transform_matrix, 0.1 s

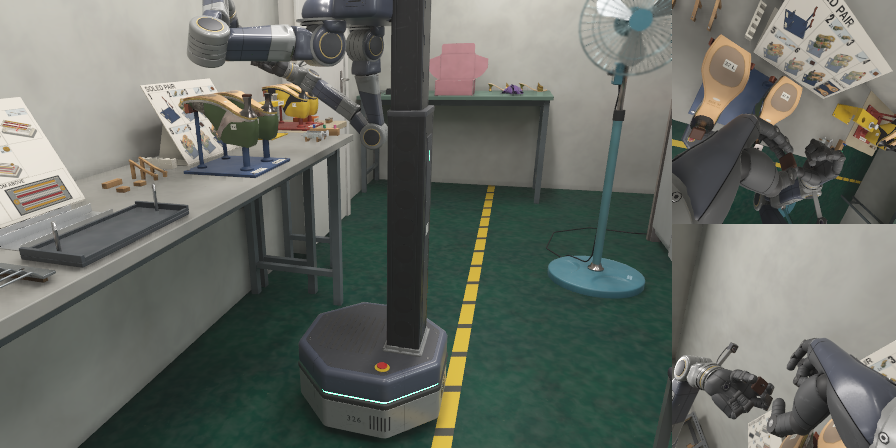R 405 -36 1211, 16 98 14, 82 -21 53, 27, tips 16 17 107, 16 76 107, 6 44 74, -10 40 66, -21 39 60. L 408 17 1232, -20 -94 -26, -43 -15 89, 18, tips 14 -30 124, 23 -63 126, 6 -63 125, -10 -42 56, -22 -41 51. Base. Camera -396 1522 1203, 31 -89 -32, -95 -32 -3
right matrix: -0.550 0.820 0.161 0.405 -0.031 -0.213 0.977 -0.036 0.835 0.532 0.143 1.211; gripper: 0.027; thumb: 0.016 0.017 0.107; index: 0.016 0.076 0.107; middle: 0.006 0.044 0.074; ring: -0.010 0.040 0.066; little: -0.021 0.039 0.060
left matrix: 0.877 -0.434 -0.204 0.408 -0.295 -0.151 -0.944 0.017 0.379 0.888 -0.261 1.232; gripper: 0.018; thumb: 0.014 -0.030 0.124; index: 0.023 -0.063 0.126; middle: 0.006 -0.063 0.125; ring: -0.010 -0.042 0.056; little: -0.022 -0.041 0.051
base: 0.000 0.000 0.000

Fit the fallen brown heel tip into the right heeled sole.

right matrix: -0.612 0.781 0.125 0.408 0.063 -0.109 0.992 -0.049 0.788 0.615 0.017 1.203; gripper: 0.028; index: 0.016 0.076 0.108; ring: -0.010 0.040 0.065
left matrix: 0.877 -0.434 -0.204 0.408 -0.295 -0.151 -0.944 0.017 0.379 0.888 -0.260 1.232; gripper: 0.003; thumb: 0.016 -0.047 0.119; index: 0.022 -0.053 0.123; middle: 0.006 -0.055 0.122; ring: -0.010 -0.042 0.057; little: -0.021 -0.041 0.052
